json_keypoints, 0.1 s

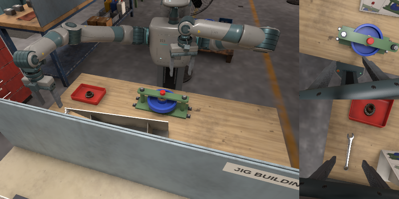R 689 -551 146, 0 1 -100, 3 100 1, 89. L 410 74 203, 1 -1 -100, 27 -96 1, 90. Base. Camera 1251 55 813, -70 -13 -70, -17 99 -1
{"right": {"points": [689.2, -551.8, 265.7, 686.7, -605.3, 145.2, 690.5, -496.3, 146.1]}, "left": {"points": [408.8, 75.1, 323.4, 424.6, 21.7, 203.8, 394.7, 127.1, 203.0]}, "base": [0.0, 0.0, 0.000]}

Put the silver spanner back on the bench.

{"right": {"points": [689.4, -552.2, 265.2, 687.0, -605.7, 144.8, 690.8, -496.8, 145.7]}, "left": {"points": [393.6, 92.0, 326.8, 408.3, 39.3, 206.7, 378.4, 144.7, 206.8]}}
